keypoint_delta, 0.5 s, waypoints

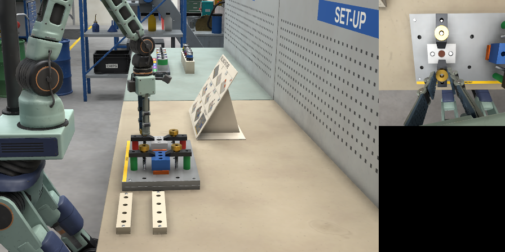R -148 519 1689, 1 100 0, 33 0 -94, 30. Base. Camera 630, 0 29 96, 100 -1 0

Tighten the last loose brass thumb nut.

R501500500545500485448500515 B500500500
